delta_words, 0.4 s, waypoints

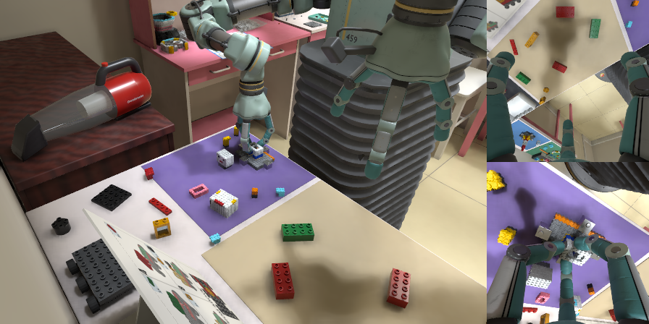R 36 539 777, 5 100 -9, 63 -10 -77, 19, tips 0 -13 143, 17 8 145, -19 8 145. L 194 256 401, 0 100 0, -57 0 82, 142, tips 0 82 147, 71 -41 147, -71 -41 147. Base. Camera 577, 1 61 79, 100 -2 0

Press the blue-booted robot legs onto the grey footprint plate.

R down 5 away 1 close 19t500503498i476497488m525495487 L right 0 tipaway 0 B500500500
